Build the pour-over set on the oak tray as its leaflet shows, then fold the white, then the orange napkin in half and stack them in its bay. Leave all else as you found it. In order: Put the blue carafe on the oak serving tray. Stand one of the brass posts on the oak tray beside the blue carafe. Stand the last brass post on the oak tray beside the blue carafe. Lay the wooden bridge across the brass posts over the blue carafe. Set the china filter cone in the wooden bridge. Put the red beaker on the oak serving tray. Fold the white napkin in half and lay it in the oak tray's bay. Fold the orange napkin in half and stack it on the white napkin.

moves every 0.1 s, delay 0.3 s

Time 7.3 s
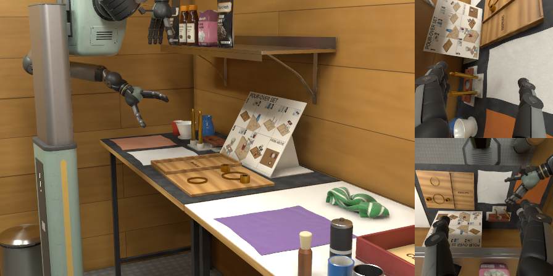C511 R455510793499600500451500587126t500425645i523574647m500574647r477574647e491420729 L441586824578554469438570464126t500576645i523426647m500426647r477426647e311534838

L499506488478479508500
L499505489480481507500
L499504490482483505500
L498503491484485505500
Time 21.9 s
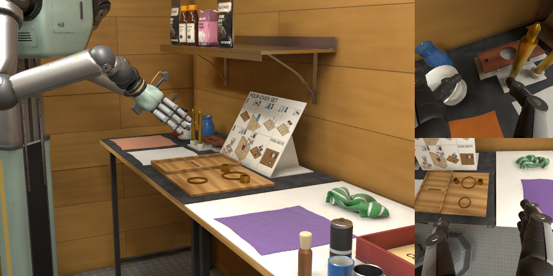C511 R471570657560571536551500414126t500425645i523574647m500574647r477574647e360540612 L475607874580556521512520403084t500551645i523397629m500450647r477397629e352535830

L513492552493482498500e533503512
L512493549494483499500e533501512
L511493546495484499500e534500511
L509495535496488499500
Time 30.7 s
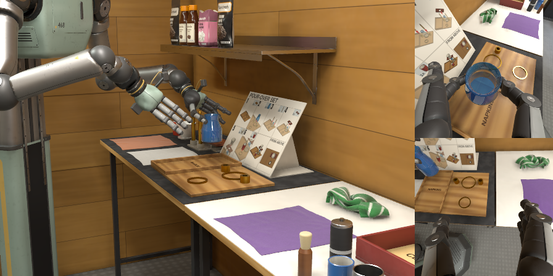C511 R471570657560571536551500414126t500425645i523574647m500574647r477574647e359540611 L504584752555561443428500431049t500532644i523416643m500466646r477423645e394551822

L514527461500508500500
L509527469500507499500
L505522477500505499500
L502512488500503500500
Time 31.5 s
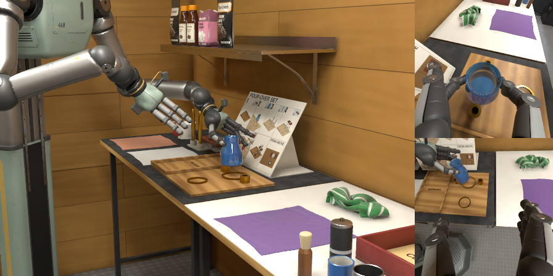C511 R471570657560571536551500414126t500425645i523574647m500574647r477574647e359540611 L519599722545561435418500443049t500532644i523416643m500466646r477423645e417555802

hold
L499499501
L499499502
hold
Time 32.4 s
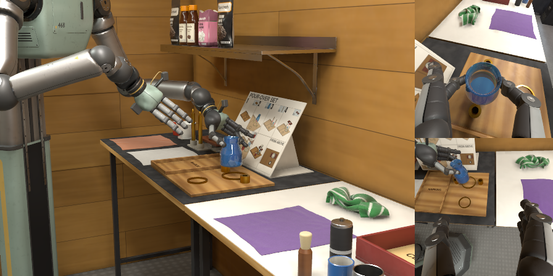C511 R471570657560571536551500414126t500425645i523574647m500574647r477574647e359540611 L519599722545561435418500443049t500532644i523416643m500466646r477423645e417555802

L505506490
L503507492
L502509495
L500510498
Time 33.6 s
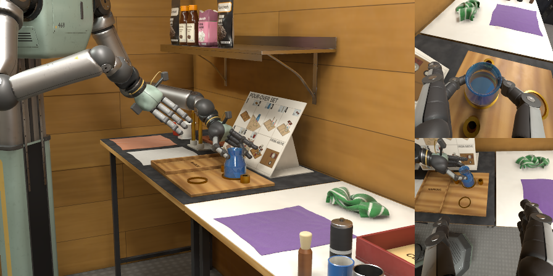C511 R470570657560571536551500414126t500425645i523574647m500574647r477574647e359540611 L522609717545560435418500443049t500532644i523416643m500466646r477423645e420555795

Lt500494499i500499499m500509499
Lt500501500i500501500m500500501
Li500501501m500499500
Lt500501500i500503502
Lm500500499
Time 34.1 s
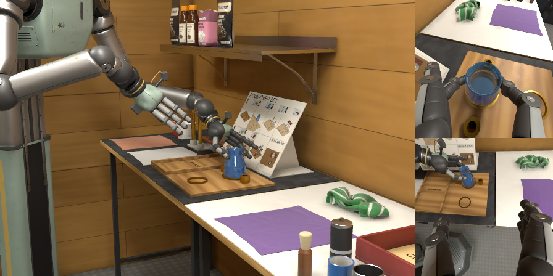C511 R470570657560571536551500414126t500425645i523574647m500574647r477574647e359540611 L522609717546560435418501443050t500533645i523414642m500466646r477423645e421555795

Lt500504500i500497499m500498500r500495498
Lt500509500i500491494m500494500r500489494
Lt500514500m500489500r500486492
L499499500t500511500i500489492m500491500r500486492
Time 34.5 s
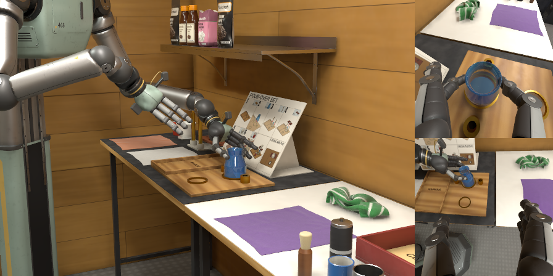C511 R471570657560571536551500414126t500425645i523574647m500574647r477574647e359540611 L522609717545561435418500443054t500535645i523417644m500463646r477423645e421555795

Lt500506500m500496500r500487491
Li500487489r500489492
Lm500501500r500492494
hold
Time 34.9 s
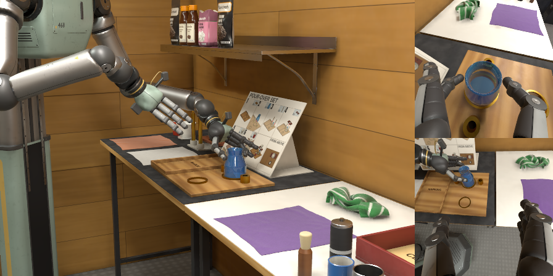C511 R471570657560571536551500414126t500425645i523574647m500574647r477574647e359540611 L522609717545561435418500443075t500546645i523409639m500454647r477407637e421555795

L499498501i500494495r500498498
L495491506r500498498
L491483513i500497498
L487475519i500497497
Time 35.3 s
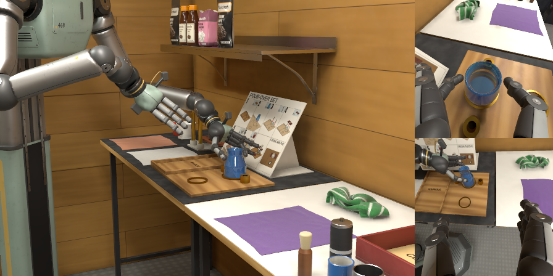C511 R471570657560571536551500414126t500425645i523574647m500574647r477574647e359540611 L522609717545561435418500443075t500547645i523403634m500454647r477399631e421555795

L485473522500498499500
L488482521500489498500
L492493520500480497500i500499499
L494491530502477497500
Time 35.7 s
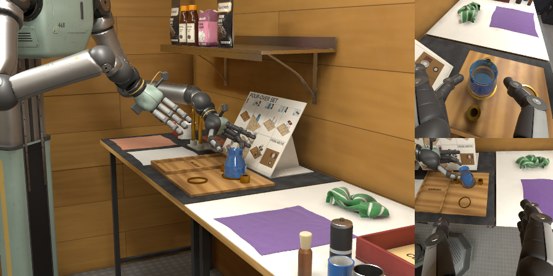C511 R471570657560571536551500414126t500425645i523574647m500574647r477574647e359540611 L519601723546561435418500443075t500547645i523399630m500454647r477400631e417555800

L495485541503478496500
L496482547503479496500e467500510
L496481549504478496500e469498509
L496481549504478496500
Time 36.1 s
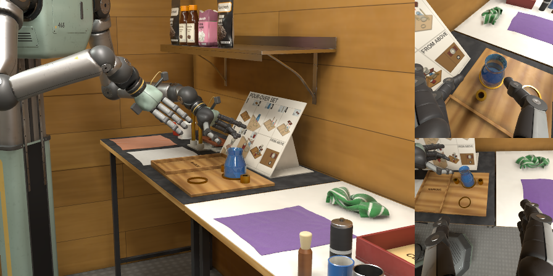C511 R470570657560571536551500414126t500425645i523574647m500574647r477574647e359540611 L516596734564559451437505423075t500547645i523397629m500454647r477399631e401558804

L496482548504479496500
L497481548504479496500
L497481547504479495500
L497481547504478495500
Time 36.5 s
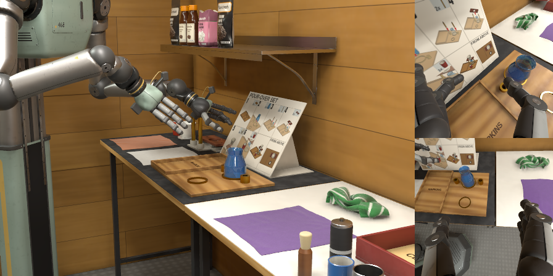C511 R470570657560571536551500414126t500425645i523574647m500574647r477574647e359540611 L514588756579557477465512407075t500547645i523397629m500454647r477399631e387558807

L496482549504478496500e499503492
L491488548503478497500e499503492
L486494547501479496500
L479503545499481496500
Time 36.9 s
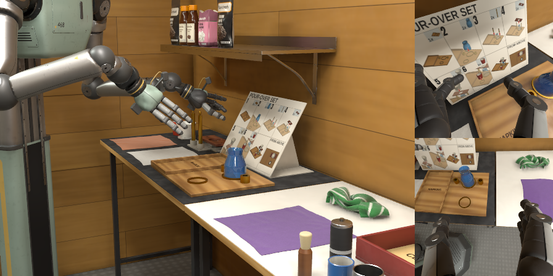C511 R470570657560571536551500414126t500425645i523574647m500574647r477574647e359540611 L513580777585552506496518402075t500547645i523397629m500454647r477399631e380558806

L472511543497482496500
L469515540496483496500
L469516539496484496500e478496496
L469517538496484496500e479495498
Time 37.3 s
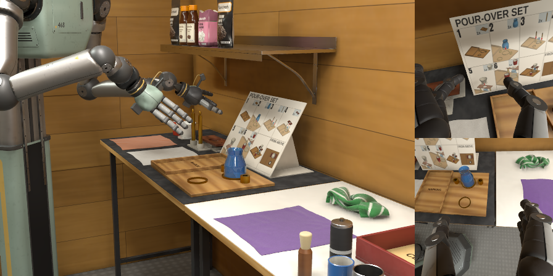C511 R471570657560571536551500414126t500425645i523574647m500574647r477574647e359540611 L506579798582549530525517405075t500547645i523397629m500454647r477399631e376558803

L469517538495484496500e480495497
L470515537495485497500e483495496
L473514534496486497500e486496496
L479511526497489498500
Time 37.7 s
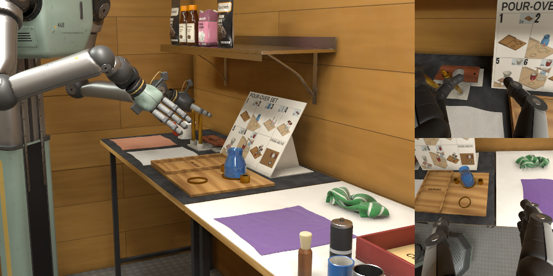C511 R470570657560571536551500414126t500425645i523574647m500574647r477574647e359540611 L493586815576547546548508413075t500547645i523397629m500454647r477399631e365556802

L485507518498493498500
L492503509499496499500
hold
hold
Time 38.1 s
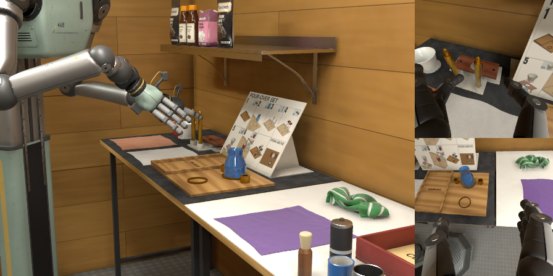C511 R470570657560571536551500414126t500425645i523574647m500574647r477574647e359540611 L482592828568547556563501423075t500547645i523397629m500454647r477399631e358554801

hold
hold
L504503506t500497500m500504500r500498498
L510506512t500493500m500507500
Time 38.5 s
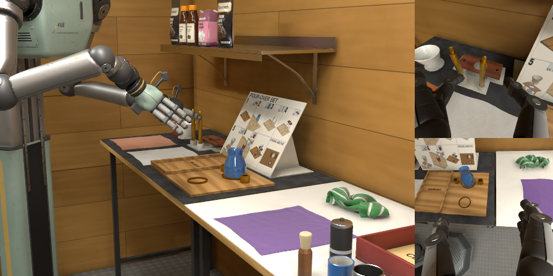C511 R471570657560571536551500414126t500425645i523574647m500574647r477574647e359540611 L481592829567547558565500424075t500547645i523397629m500454647r477399631e357554800

L514509515t500490500m500510500
L515510515t500488500m500511500
L514510513t500488500m500512500
L510508511t500488500m500512500
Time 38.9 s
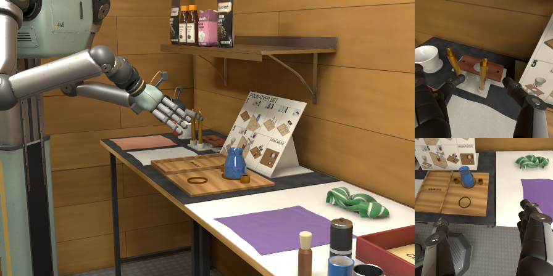C511 R470570657560571536551500414126t500425645i523574647m500574647r477574647e359540611 L484594832567547558565500424068t500544645i523397629m500458647r477400631e359554801

L505504506t500498500m500503500
Lt500491498i500503503m500513497r500499499
Lt500498500i500499500m500502500r500497497
Lt500495500m500503500r500497497
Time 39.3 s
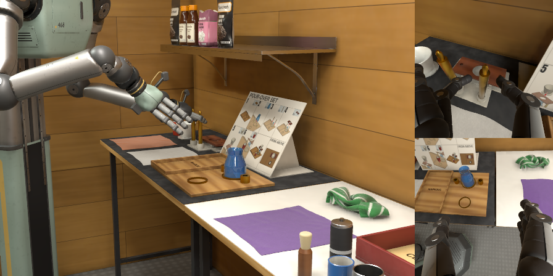C511 R471570657560571536551500414126t500425645i523574647m500574647r477574647e359540611 L490598838567547558565500424042t500531645i523397629m500472647r477400632e365555803

Lt500495499i500501500m500506499r500497498
Lt500487497i500503503m500519494r500501500
Lt500499501i500499499m500501501r500497497
Lt500498501m500499502
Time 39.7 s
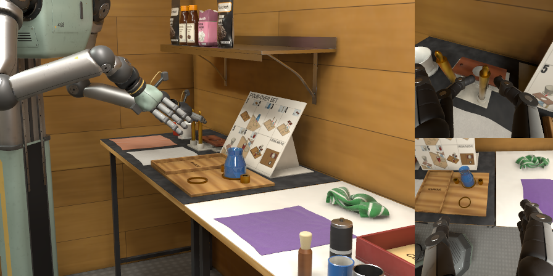C511 R470570657560571536551500414126t500425645i523574647m500574647r477574647e359540611 L490598838567547558565500424034t500527645i523398630m500476646r477401632e365555804

Lt500501501m500498502r500497498
Lt500491497i500502501m500514495r500503503
Lt500500501i500499499m500500501r500499500
Lt500498501m500500502
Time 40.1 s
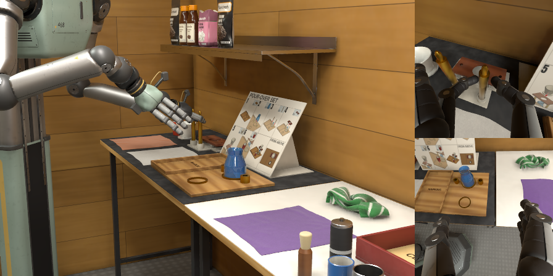C511 R470570657560571536551500414126t500425645i523574647m500574647r477574647e359540611 L490598838567547558565500424023t500523644i523399630m500482646r477398630e365555804

Lt500497499i500499499m500503499r500499499
Lt500488496i500506505m500518493r500503502
Lt500481492m500528486r500506505
Li500506505m500525488r500507506
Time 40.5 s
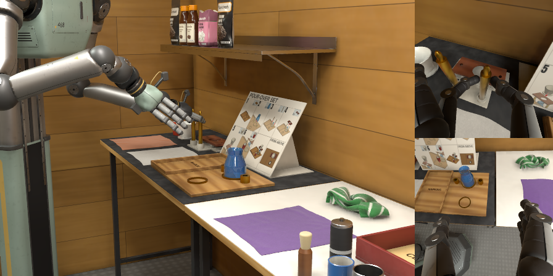C511 R471570657560571536551500414126t500425645i523574647m500574647r477574647e359540611 L490598838567547558565500424018t500520645i523398629m500485647r477398630e365555804

L500494500i500506505r500506504
L500484499i500507505r500504503e500499505
L501476495i500507505r500503502
L504473488i500507504r500505503
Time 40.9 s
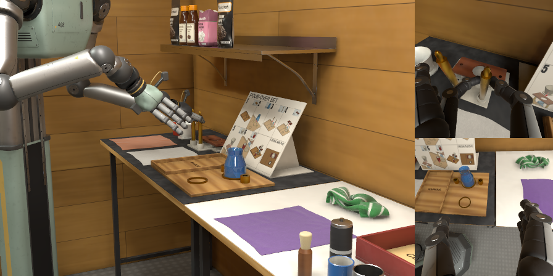C511 R471570657560571536551500414126t500425645i523574647m500574647r477574647e359540611 L490598838567547558565500424011t500517644i523405635m500488645r477407637e365555804

L508476476500501500500i500507504r500503502
L511482464500503500500i500506503r500503502
L511488455500506500500i500506503r500503502e510506484
L507492451500511500500i500506503r500502501e501502492
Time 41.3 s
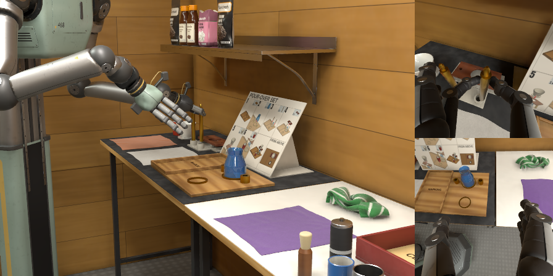C511 R470570657560571536551500414126t500425645i523574647m500574647r477574647e359540611 L491589834567547557565500424011t500517644i523412640m500488645r477412640e366556804

L503494450500516500500e491498501
L501495450500519499500i500504502e487495509
L500496449499520499500r500502501e488493514
L500497450499520500500e492493517
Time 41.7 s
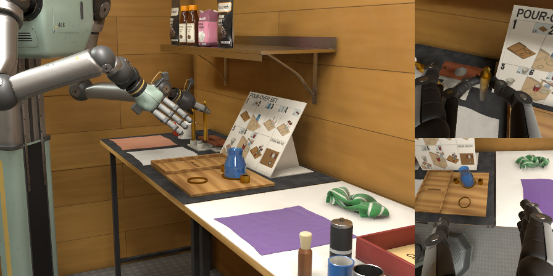C511 R471570657560571536551500414126t500425645i523574647m500574647r477574647e359540611 L496584811575547546552501415011t500517644i523420644m500488645r477415642e368558798

L500498448500521500500
L501497448500522500500
L501497450499521500500r500502501
L500497449499521500500
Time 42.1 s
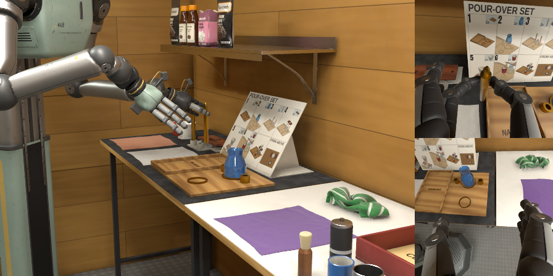C511 R470570657560571536551500414126t500425645i523574647m500574647r477574647e359540611 L496583791585547525528500404011t500517644i523422645m500488645r477416643e364556802

L500497449500521500500e514497519
L501496449500521499500
L503496450499521500500
L504497449499521500500
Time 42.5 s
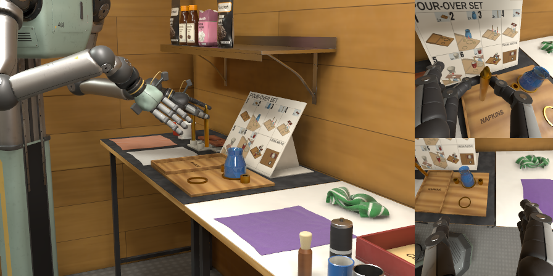C511 R470570657560571536551500414126t500425645i523574647m500574647r477574647e359540611 L497582767588547497497500400011t500517644i523422645m500488645r477417643e365554808

L506497450500520500500
L509497450500519500500
L512497451499518500500
L515498451499517500500e544505491
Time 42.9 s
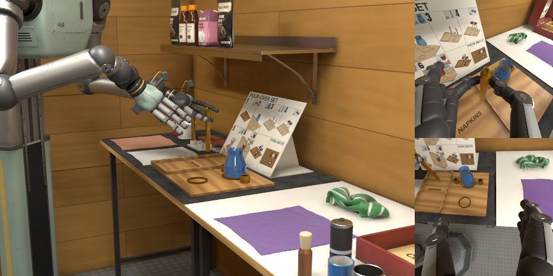C511 R471570657560571536551500414126t500425645i523574647m500574647r477574647e359540611 L498581745583547471467500406011t500517644i523422645m500488645r477418644e374554814

L520498452500515500500e547505485
L525498455500513500500e548504478
L529498457499512500500
L532499458499511500500
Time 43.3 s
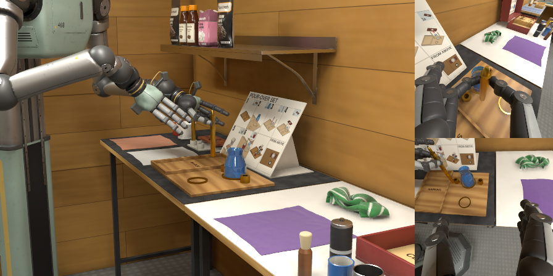C511 R471570657560571536551500414126t500425645i523574647m500574647r477574647e359540611 L504580722573547451444500417011t500517644i523422645m500488645r477418644e390556812

L535503465500511500500
L537510476500513500500
L534514488499513500500
L526513499499510500500
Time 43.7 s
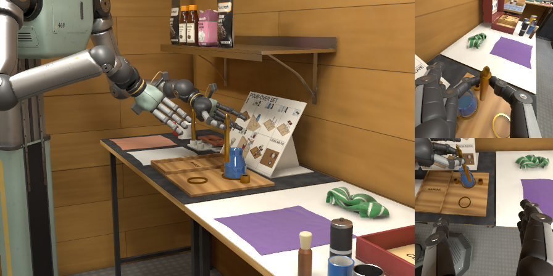C511 R471570657560571536551500414126t500425645i523574647m500574647r477574647e359540611 L517581703564547439430500428011t500517644i523422645m500488645r477418644e410557801

L514508504500506500500
L505503503500503500500
hold
hold
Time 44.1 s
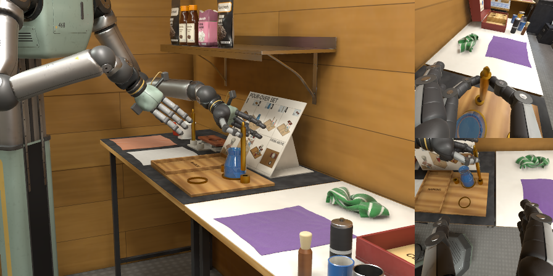C511 R471570657560571536551500414126t500425645i523574647m500574647r477574647e359540611 L530587699553547429420500441011t500517644i523422645m500488645r477418644e427553793

hold
hold
L501503501
L501508502
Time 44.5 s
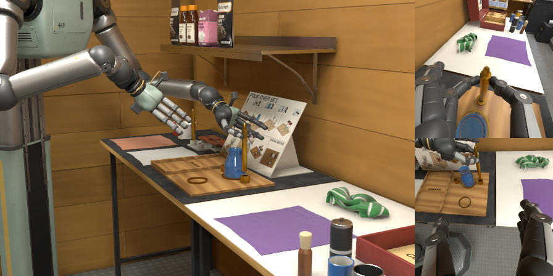C511 R470570657560571536551500414126t500425645i523574647m500574647r477574647e359540611 L530587699551547428419500442011t500517644i523422645m500488645r477418644e429551793

L500511502
L499512501
L499512500
L499512500
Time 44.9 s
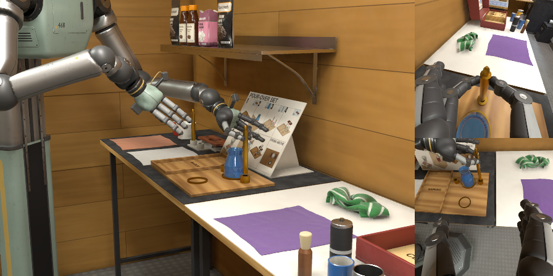C511 R471570657560571536551500414126t500425645i523574647m500574647r477574647e359540611 L531590699551547428419500442011t500517644i523422645m500488645r477418644e429551793

L499512501
L499510501
L499505501
hold
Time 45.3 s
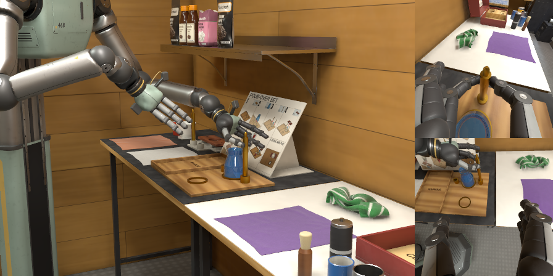C511 R471570657560571536551500414126t500425645i523574647m500574647r477574647e359540611 L531596699551547428419500442011t500517644i523422645m500488645r477418644e429552791

hold
L499502501t500492497m500513494
Lt500501500m500501500
Lm500499500
hold
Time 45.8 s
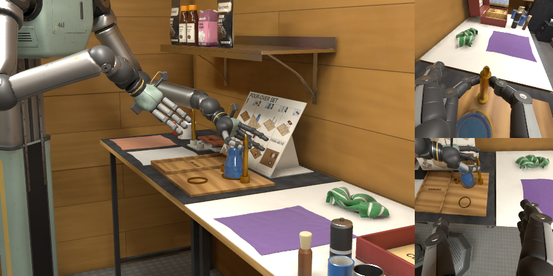C511 R470570657560571536551500414126t500425645i523574647m500574647r477574647e359540611 L531597699552546428419500442011t500517644i523422645m500488645r477418644e429552790

Lt500501500
Lm500499500
Lt500505500i500498499m500495500r500499499
Lt500511500i500487493m500487500r500490493
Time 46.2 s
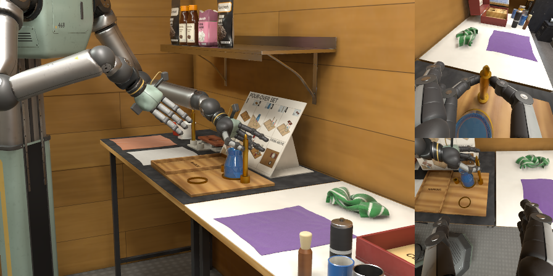C511 R471570657560571536551500414126t500425645i523574647m500574647r477574647e359540611 L531598699551547428419500442015t500519644i523422645m500486646r477418644e429552790

Lt500513501i500484490m500485501r500487492
Lt500511501i500483489m500487501r500485490
Li500487491r500489492
Lt500502500r500492494
Li500494495
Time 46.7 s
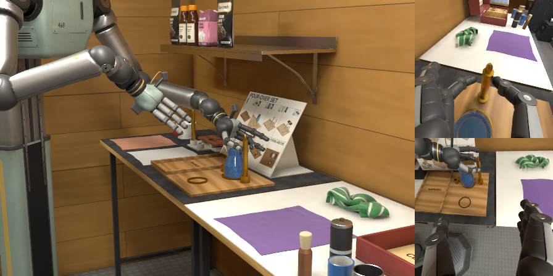C511 R470570657560571536551500414126t500425645i523574647m500574647r477574647e359540611 L531598699551547428419500442033t500527644i523413640m500477646r477411639e429552790

hold
Lr500499499
Li500497497r500498498
L496495504
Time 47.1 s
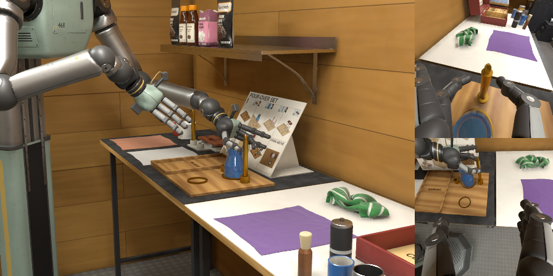C511 R470570657560571536551500414126t500425645i523574647m500574647r477574647e359540611 L531598699551547428419500442045t500532645i523399631m500469647r477398630e429552790

L492487511e496499514
L487480519r500497497
L483475526500498500500
L480478533500494500500
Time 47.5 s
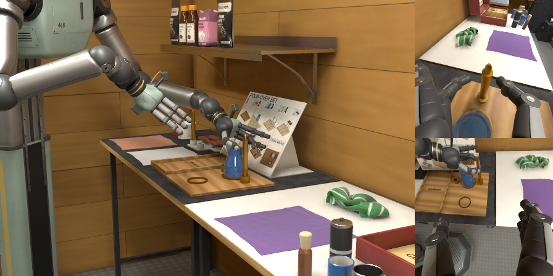C511 R471570657560571536551500414126t500425645i523574647m500574647r477574647e359540611 L531598700551547428419500442045t500532645i523400632m500469647r477399631e429552791

L478487540500487500500
L478496545500481500500
L478501548500477499500
L479503550499475499500e445506510
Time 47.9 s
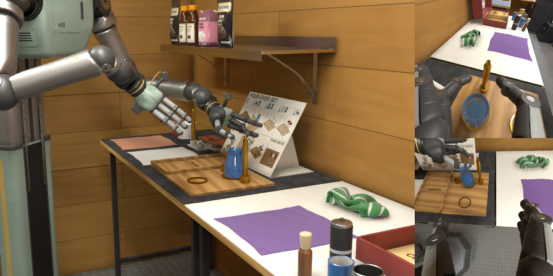C511 R470570657560571536551500414126t500425645i523574647m500574647r477574647e359540611 L524589710554547430421500438045t500532645i523400632m500469647r477399631e421553803

L480504551499474500500e448504504
L482503552499473500500e452503496
L483502552499473500500e456503490
L482502553499473500500e461502486
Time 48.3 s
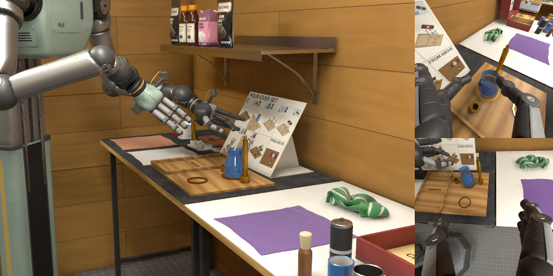C511 R470570657560571536551500414126t500425645i523574647m500574647r477574647e359540611 L514588734576546454448499414045t500532645i523400632m500469647r477399631e392556811

L482502553500474500500
L482502552500476500500
L482503551500478500500
L481503552500479500500
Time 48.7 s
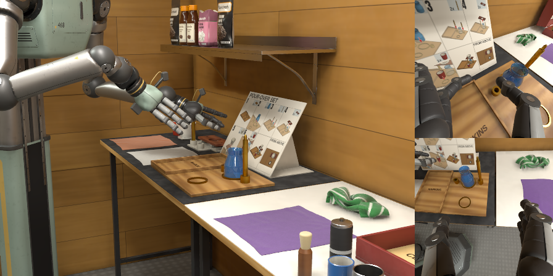C511 R470570657560571536551500414126t500425645i523574647m500574647r477574647e359540611 L508589754587546481480497402045t500532645i523400632m500469647r477399631e378556809

L482502552500481499500
L481502552501482500500e485497494
L480502551501483500500e487496497
L480501551501484500500e488496499
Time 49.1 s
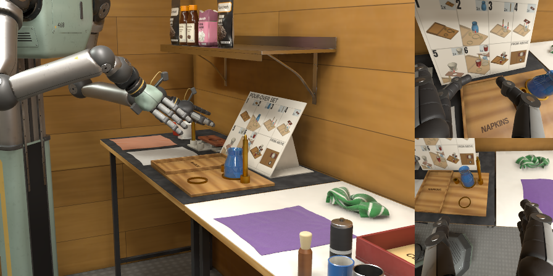C511 R470570657560571536551500414126t500425645i523574647m500574647r477574647e359540611 L500590777588547510513497401045t500532645i523400632m500469647r477399631e366556803

L480501551501485500500
L480501551501486500500
L480501552501486500500
L480501552501486501500
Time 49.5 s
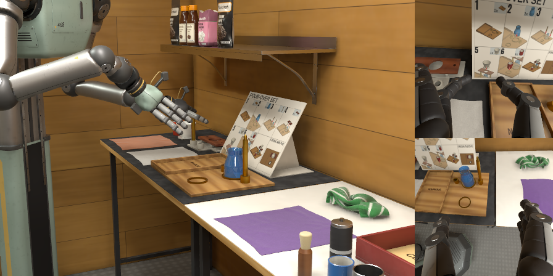C511 R470570657560571536551500414126t500425645i523574647m500574647r477574647e359540611 L492591800583546532537497407045t500532645i523400632m500469647r477399631e360554803

L480501552501486501500e495496505
L480501550501487500500e496496507
L481501548501488500500e497497505
L483501541501489500500e499499503
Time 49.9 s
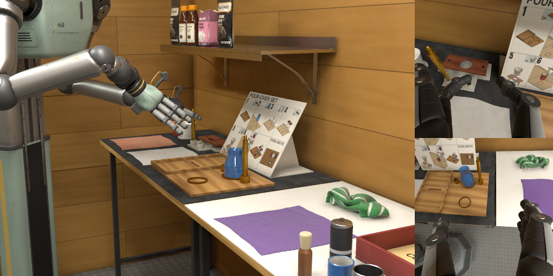C511 R470570657560571536551500414126t500425645i523574647m500574647r477574647e359540611 L483591822574546548555499417045t500532645i523400632m500469647r477399631e355552804

L488501530501492500500
L492500518500495500500
hold
L498499501500499500500
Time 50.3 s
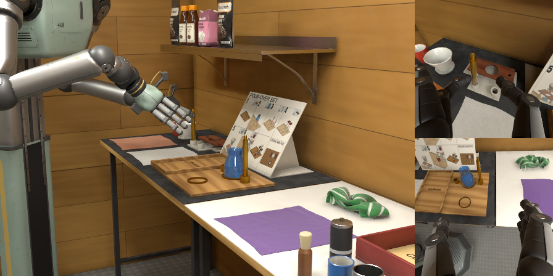C511 R470570657560571536551500414126t500425645i523574647m500574647r477574647e359540611 L476592843564546561569500428045t500532645i523400632m500469647r477399631e353550806

hold
hold
L500500500
L501500501t500499500i500497498m500502500r500498498
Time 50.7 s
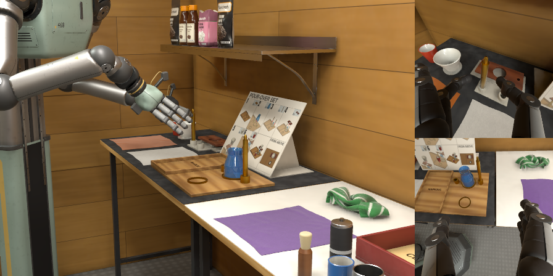C511 R471570657560571536551500414126t500425645i523574647m500574647r477574647e359540611 L474592848561546564572500431045t500532645i523400632m500469647r477399631e353550807

L505503505t500495500m500505500
L509507509
L512509513m500505500
L513509515t500499500m500502500
